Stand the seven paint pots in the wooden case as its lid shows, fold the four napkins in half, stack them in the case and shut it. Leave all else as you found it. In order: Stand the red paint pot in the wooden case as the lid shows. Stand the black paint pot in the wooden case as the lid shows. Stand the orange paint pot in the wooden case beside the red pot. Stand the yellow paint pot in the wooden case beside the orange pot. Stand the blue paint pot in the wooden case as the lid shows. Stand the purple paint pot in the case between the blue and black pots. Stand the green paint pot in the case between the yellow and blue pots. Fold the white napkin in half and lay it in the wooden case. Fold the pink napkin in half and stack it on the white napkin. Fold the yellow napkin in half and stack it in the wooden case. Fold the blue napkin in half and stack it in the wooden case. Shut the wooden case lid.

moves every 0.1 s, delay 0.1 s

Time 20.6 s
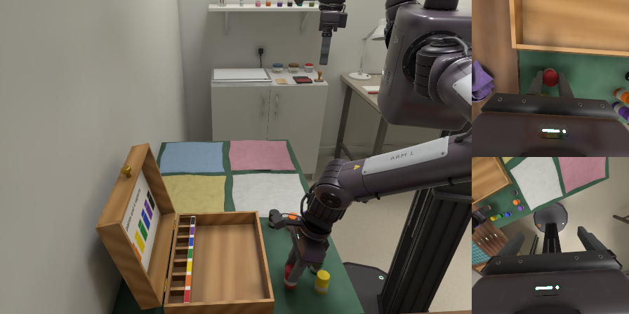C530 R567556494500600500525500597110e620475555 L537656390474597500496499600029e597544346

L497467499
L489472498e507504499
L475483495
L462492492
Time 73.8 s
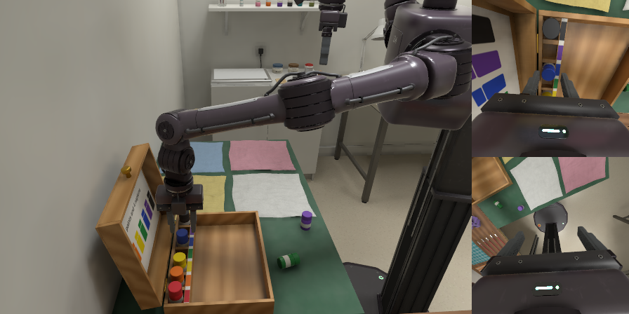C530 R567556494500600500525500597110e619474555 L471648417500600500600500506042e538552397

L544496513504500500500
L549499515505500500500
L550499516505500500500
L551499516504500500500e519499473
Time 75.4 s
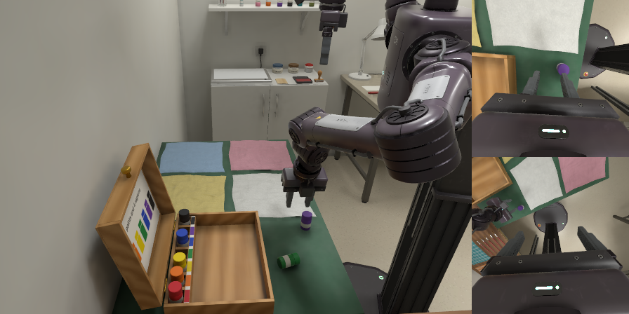C530 R567556494500600500525500597110e620475555 L550647442498597525600500506042e568553358

L516520506e494506505
L509519504
L504518502
L502516500
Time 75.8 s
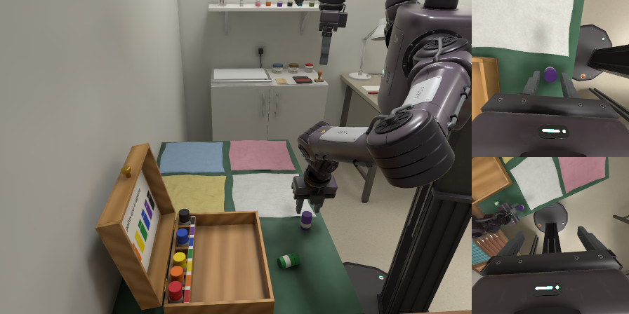C530 R567556494500600500525500597110e619474555 L557655444499597526600500506042e566556359

L501513500
L501508500
hold
hold
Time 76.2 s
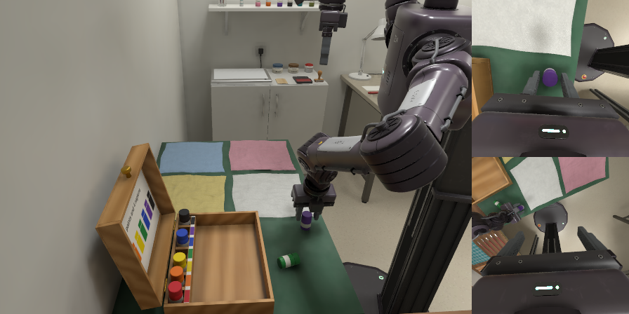C530 R567556494500600500525500597110e619474555 L557661444499597526600500506042e566558361

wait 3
L500499501
hold
hold
L501500500
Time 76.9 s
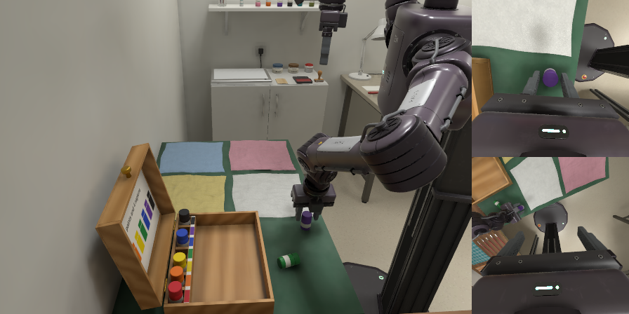C530 R567556494500600500525500597110e619474555 L557661444499597526600500506042e566558361

hold
L501500500500500501497
hold
L501499501500500500500
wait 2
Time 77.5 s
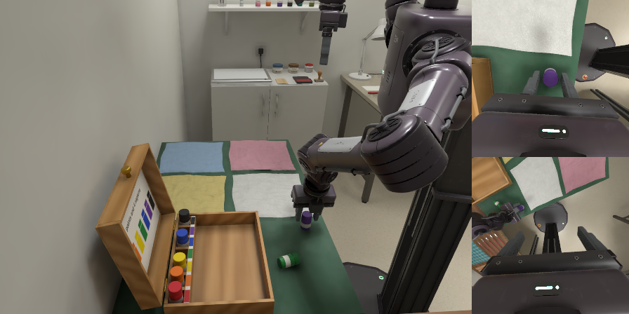C530 R567556494500600500525500597110e619474555 L557661444498597526600500506042e566558360

L501499500500500500497
hold
L501499501500500500497
hold
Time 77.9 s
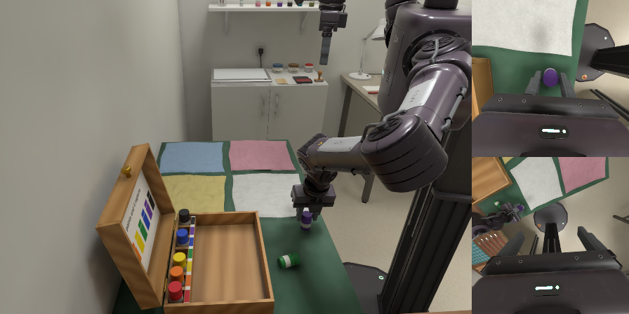C530 R567556494500600500525500597110e619474555 L557661444499597526600500506037e566558360

L501500501500500500497
hold
L501499500500500500497
L501499500
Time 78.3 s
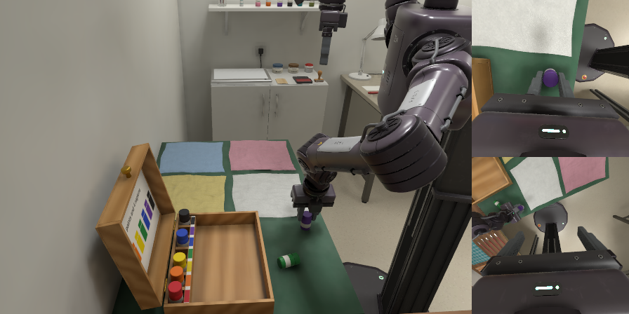C530 R567556494500600500525500597110e619474555 L557661445499597526600500506031e566558361

L501499500500500501497
hold
L502499501500500500497
L501499501500500500497
